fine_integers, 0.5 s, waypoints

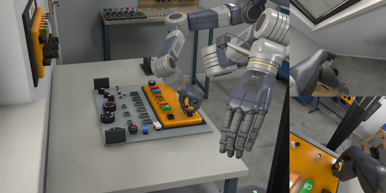R 387 -11 55, -1 -11 -99, -100 3 1, 9, tips 15 30 124, 15 62 125, 7 45 62, -10 42 56, -22 42 51. L 473 506 282, 0 0 -100, -73 -68 0, 96, tips 15 12 123, 21 -106 124, 4 -106 125, -13 -107 122, -28 -104 102. Base. Camera 785 1051 673, -18 -88 -45, -98 21 -1
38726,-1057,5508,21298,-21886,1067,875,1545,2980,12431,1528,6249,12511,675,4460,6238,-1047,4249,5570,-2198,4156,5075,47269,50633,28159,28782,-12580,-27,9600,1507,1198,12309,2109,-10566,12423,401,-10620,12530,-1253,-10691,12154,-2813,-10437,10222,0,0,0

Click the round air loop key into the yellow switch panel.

38725,-1053,4795,21317,-21884,1069,0,1950,5981,11130,2030,3438,11209,675,4460,6338,-1070,4275,5538,-2139,4105,5108,47259,50623,28178,28789,-12586,-33,9600,1507,1198,12309,2109,-10566,12423,401,-10620,12530,-1253,-10691,12154,-2813,-10437,10222,0,2,2
